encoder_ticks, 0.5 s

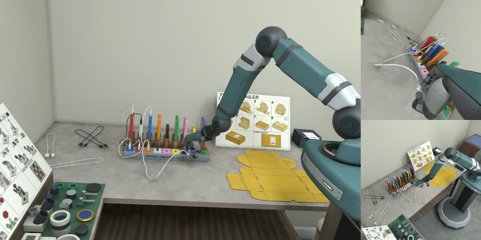R joints 48 54 109 -23 6, 450 -408 88, 9 0 -100, 60 -80 6, 3, tips 18 33 107, 18 57 109, 6 45 63. Torso joints 767. Base. Camera 616 741 707, -9 -93 -37, -99 6 10
2597,2667,3283,1783,2117,3,18,33,107,18,57,109,6,45,63,767,0,0,2048

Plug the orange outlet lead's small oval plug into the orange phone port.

2594,2664,3258,1795,2289,0,19,46,100,22,43,100,6,44,63,767,0,0,2048
